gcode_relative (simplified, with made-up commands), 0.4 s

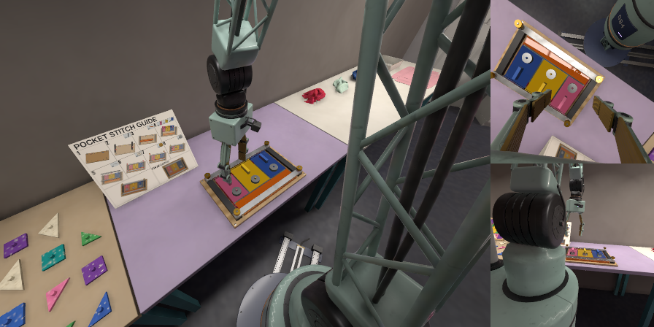R 500 127 198, 0 0 -100, -77 63 0, 110. Base. Head -13 48. Camera 57 192 705, 66 -15 -74, -23 -97 0

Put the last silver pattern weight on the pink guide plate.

G91 G1 X0.1 Y-0.4 Z1.7
